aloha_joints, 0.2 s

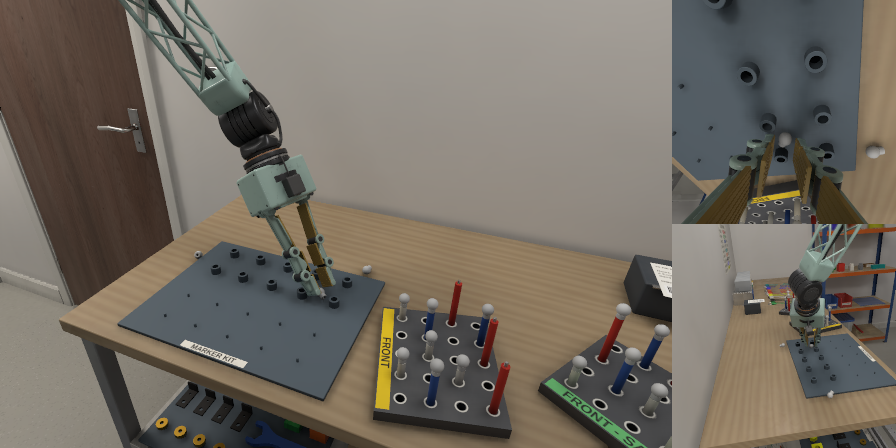R joints -9 39 109 -60 37 -58, 834 -54 47, 25 -48 -84, 89 46 0, 28. Torso joints 77. Base. Camera 639 -701 547, 30 82 -48, 94 -33 1
[-0.151, 0.673, 1.907, -1.041, 0.640, -1.010, 0.16, 0.077, 0.000, 0.000, 0.000]

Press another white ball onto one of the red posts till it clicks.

[-0.146, 0.681, 1.909, -1.058, 0.631, -0.996, 0.16, 0.077, 0.000, 0.000, 0.000]
